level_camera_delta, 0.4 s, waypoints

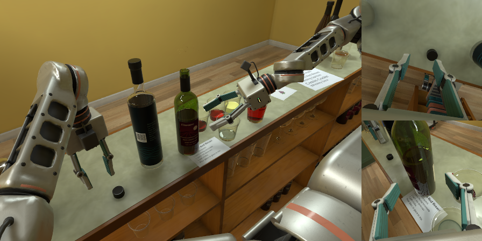R 74 436 622, -87 49 -8, -9 0 100, 97. L -241 463 415, 1 100 -1, 74 0 68, 52. Camera 568, -3 59 81, 100 5 0

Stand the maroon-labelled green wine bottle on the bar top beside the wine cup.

R522499501500499499500 L500500500500499500500
